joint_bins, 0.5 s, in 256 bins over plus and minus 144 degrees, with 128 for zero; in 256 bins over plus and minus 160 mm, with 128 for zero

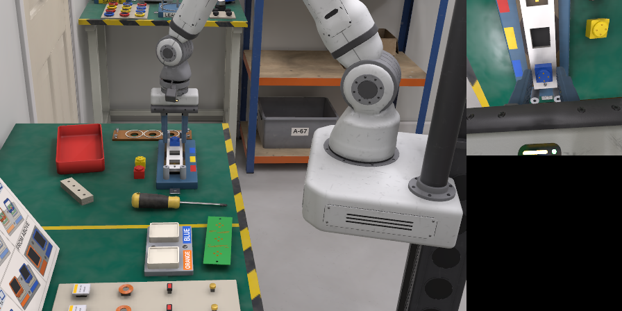R joints 8 32 121 0 27 66, 506 -62 56, 1 0 -100, 96 27 1, 34. Torso joints 500. Base. Camera 135 1241 691, 15 -88 -45, -98 -19 4

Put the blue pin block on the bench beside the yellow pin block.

128 128 128 128 128 127 65 128 128 128 128
